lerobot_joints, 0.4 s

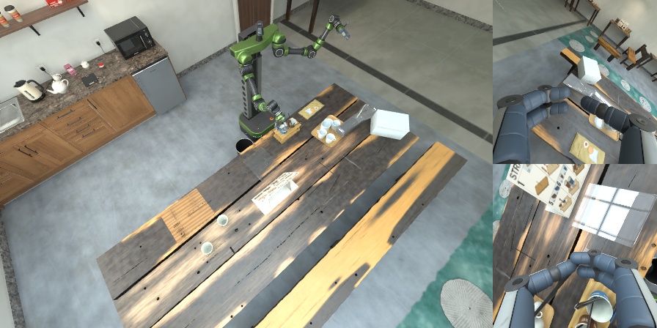R joints 17 56 82 21 -80 136, 803 -417 344, 43 -27 -86, -84 -46 -27, 0, tips 0 -7 129, 12 3 130, -12 9 132. L joints 58 72 87 78 -95 107, 586 658 596, 84 20 -51, 42 -83 37, 14, tips 0 16 129, 12 -15 131, -12 -15 131. Torso joints 505. Base. Camera 1511 -1289 1850, -39 25 -89, 64 76 -6
{"right_j1.pos": 17.3, "right_j2.pos": 56.0, "right_j3.pos": 82.4, "right_j4.pos": 20.9, "right_j5.pos": -80.0, "right_j6.pos": 135.6, "right_grip.pos": 0, "right_thumb_x.pos": 0.0, "right_thumb_y.pos": -6.8, "right_thumb_z.pos": 128.7, "right_index_x.pos": 11.5, "right_index_y.pos": 2.8, "right_index_z.pos": 129.5, "right_middle_x.pos": -11.5, "right_middle_y.pos": 9.4, "right_middle_z.pos": 131.5, "left_j1.pos": 57.8, "left_j2.pos": 71.6, "left_j3.pos": 87.2, "left_j4.pos": 78.0, "left_j5.pos": -94.8, "left_j6.pos": 107.0, "left_grip.pos": 11, "left_thumb_x.pos": 0.0, "left_thumb_y.pos": 16.2, "left_thumb_z.pos": 129.1, "left_index_x.pos": 11.5, "left_index_y.pos": -14.9, "left_index_z.pos": 130.7, "left_middle_x.pos": -11.5, "left_middle_y.pos": -15.1, "left_middle_z.pos": 130.8, "t1.pos": 504.9, "forward.pos": 0.0, "left.pos": 0.0, "turn_left.pos": 0.0}

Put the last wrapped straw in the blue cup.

{"right_j1.pos": 17.7, "right_j2.pos": 55.8, "right_j3.pos": 82.8, "right_j4.pos": 21.3, "right_j5.pos": -80.2, "right_j6.pos": 135.5, "right_grip.pos": 0, "right_thumb_x.pos": 0.0, "right_thumb_y.pos": -4.5, "right_thumb_z.pos": 127.4, "right_index_x.pos": 11.5, "right_index_y.pos": 2.3, "right_index_z.pos": 129.6, "right_middle_x.pos": -11.5, "right_middle_y.pos": 4.5, "right_middle_z.pos": 128.6, "left_j1.pos": 57.8, "left_j2.pos": 71.6, "left_j3.pos": 88.0, "left_j4.pos": 78.1, "left_j5.pos": -94.9, "left_j6.pos": 107.5, "left_grip.pos": 12, "left_thumb_x.pos": 0.0, "left_thumb_y.pos": 16.8, "left_thumb_z.pos": 129.6, "left_index_x.pos": 11.5, "left_index_y.pos": -14.9, "left_index_z.pos": 130.3, "left_middle_x.pos": -11.5, "left_middle_y.pos": -15.3, "left_middle_z.pos": 130.9, "t1.pos": 504.9, "forward.pos": 20.0, "left.pos": 22.9, "turn_left.pos": 0.0}
